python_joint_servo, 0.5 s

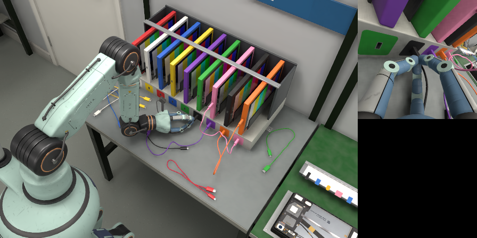R joints -1 61 120 39 -87 87, 516 -152 37, 77 -62 -17, -60 -78 14, 0, tips 0 -5 147, 7 5 148, -8 4 148. Torso joints 281. Base. Camera -226 -678 1205, 48 38 -79, 61 -79 -1
arm.servo_j([-0.011, 1.066, 2.095, 0.681, -1.515, 1.523])
arm.gripper.move(0.000)
arm.move_thumb(0.000, -0.005, 0.147)
arm.move_index(0.007, 0.005, 0.148)
arm.move_middle(-0.008, 0.004, 0.148)
torso.move(0.281)
base.move(0.000, 0.000, 0.000)

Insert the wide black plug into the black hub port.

arm.servo_j([-0.012, 1.064, 2.105, 0.683, -1.520, 1.521])
arm.move_thumb(0.000, 0.002, 0.144)
arm.move_index(-0.003, -0.002, 0.142)
arm.move_middle(0.003, -0.002, 0.142)
